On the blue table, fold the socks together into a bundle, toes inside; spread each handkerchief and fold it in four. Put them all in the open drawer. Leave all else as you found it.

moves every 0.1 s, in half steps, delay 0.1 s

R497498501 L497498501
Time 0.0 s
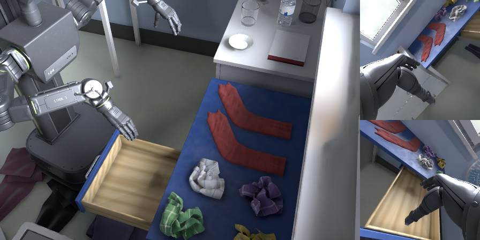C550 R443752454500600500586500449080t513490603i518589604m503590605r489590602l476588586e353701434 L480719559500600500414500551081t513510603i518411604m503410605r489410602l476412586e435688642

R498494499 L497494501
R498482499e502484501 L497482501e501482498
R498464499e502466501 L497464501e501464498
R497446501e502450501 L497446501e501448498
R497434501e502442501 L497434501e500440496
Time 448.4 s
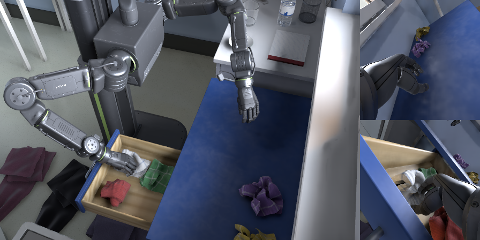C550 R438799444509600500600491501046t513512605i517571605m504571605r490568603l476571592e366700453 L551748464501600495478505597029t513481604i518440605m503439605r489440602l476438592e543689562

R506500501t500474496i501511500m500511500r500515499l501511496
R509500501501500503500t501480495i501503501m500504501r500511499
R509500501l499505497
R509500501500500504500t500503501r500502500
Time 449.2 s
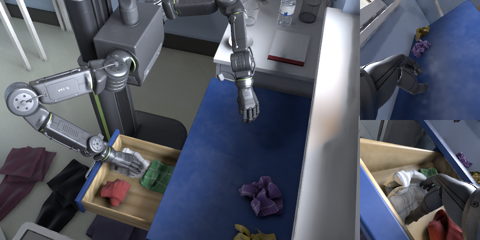C550 R440799444506600500600494501080t513491604i518586605m504585605r490586602l477582589e371698445 L551748464501600495478505597029t513481604i518440605m503439605r489440602l476438592e543689562

R508500502500500504500t500509502i500493501m500495500r500493500l500497501
R508500502t500514503i500490502m500494501r500492500
R508500502t500511502i500493501m500495500r500493500l500496502
R508500502t500504501i500497500r500495500
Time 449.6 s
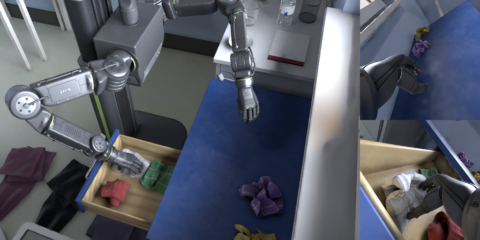C550 R442800444504600500600496501066t513500606i518578607m504581605r490579602l477578591e373697441 L551748464501600495478505597029t513481604i518440605m503439605r489440602l476438592e543689562

R506500501t500498500i500500499m500499500l499500500
R509500501500500500500t500496499i500501499
R509500501t500496499r500499500l500499500
R509500501i500501500r500499500e514498481
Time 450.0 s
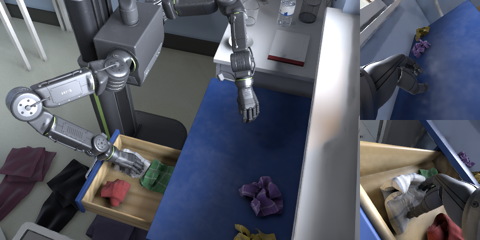C550 R443800444503600500600497501065t513500606i518577606m504579606r490576602l477577591e375697439 L551748464501600495478505597029t513481604i518440605m503439605r489440602l476438592e543689562

R506500501r500498500l500499501
Rt500499500
R502498501i500501500
hold
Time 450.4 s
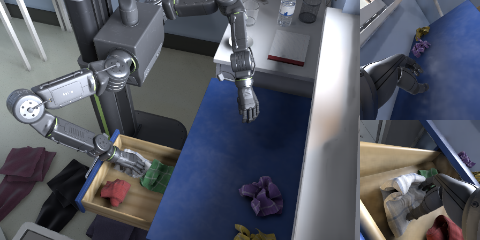C550 R444800444503600500600497501069t513496605i518577606m504579606r490574602l477576591e377697436 L551748464501600495478505597029t513481604i518440605m503439605r489440602l476438592e543689562

hold
Rt500499500
hold
R499494502 L499494502
R499482502e502482497 L499480502e500482500
R499464502e502464497 L499462502e500462500
R499446502t500498500i500507500m500506500r500510500l500509496e502446497 L498444503e500446500
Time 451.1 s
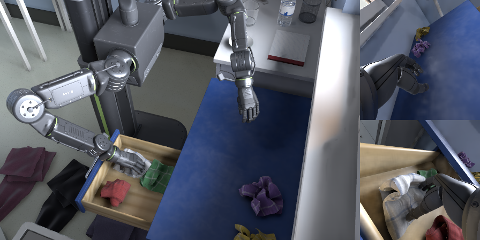C550 R444799444503600500600497501070t513496605i518578606m504579606r490574602l477576591e377696436 L551748464501600495478505597029t513481604i518440605m503439605r489440602l476438592e543689562

R499436502t500497499i500505500m500507500e500438500 L498436503e500440500
R501436503i500505499r500509500l500508496e500438500 L498436503e500440500
R499446502r500505500e501448498 L501446503e501444498
R499466502e503468495 L499466502
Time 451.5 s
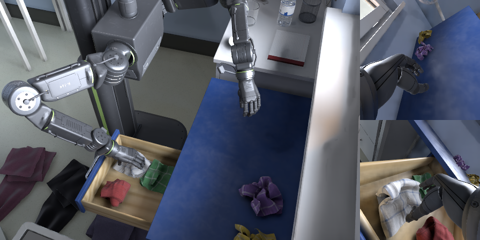C550 R444789444503600500600497501077t512493604i518582606m504585606r490583602l477584588e377686436 L551738464501600495478505597029t513481604i518440605m503439605r489440602l476438592e543680562

Ri500504499e502486497 L499484502
hold
hold
R501496503
